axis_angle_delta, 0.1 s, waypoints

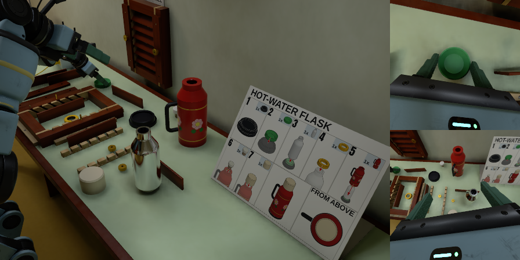R 374 -352 406, 74 19 -65, 35 -93 13, 110. L 616 296 26, 58 2 -81, 4 -100 1, 72. Base. Camera 121 -1189 740, 47 70 -54, 83 -56 0

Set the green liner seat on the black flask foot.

left position: 0.0 -0.1 1.7; gripper: 6.7
base: 0.0 0.0 0.0
